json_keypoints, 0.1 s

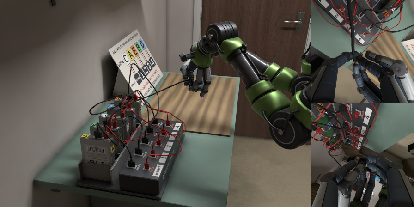R 492 -160 237, 13 77 -62, -86 -23 -46, 26, tips 0 -22 145, 12 21 147, -12 22 147. L 492 -148 240, 24 -9 -97, 61 -76 22, 16, tips 0 -2 140, 12 -16 144, -12 -54 147. Base. Camera 329 954 690, 24 -87 -43, -97 -25 -2
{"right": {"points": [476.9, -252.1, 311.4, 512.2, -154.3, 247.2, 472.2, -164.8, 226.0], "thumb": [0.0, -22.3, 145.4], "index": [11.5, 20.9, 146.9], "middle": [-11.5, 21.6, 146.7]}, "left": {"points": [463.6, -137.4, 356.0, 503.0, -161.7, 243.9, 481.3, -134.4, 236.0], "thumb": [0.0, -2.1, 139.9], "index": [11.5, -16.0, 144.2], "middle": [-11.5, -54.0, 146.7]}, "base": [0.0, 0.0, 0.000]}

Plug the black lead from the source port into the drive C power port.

{"right": {"points": [477.3, -244.6, 310.6, 512.5, -146.8, 246.3, 472.8, -157.2, 225.2], "thumb": [0.0, -21.9, 145.4], "index": [11.5, 20.8, 147.0], "middle": [-11.5, 21.5, 146.8]}, "left": {"points": [463.4, -137.6, 356.1, 498.4, -156.1, 242.3, 485.8, -140.2, 237.8], "thumb": [0.0, -22.0, 125.9], "index": [11.5, 16.7, 126.8], "middle": [-11.5, -54.4, 146.7]}, "base": [0.0, 0.1, 0.000]}
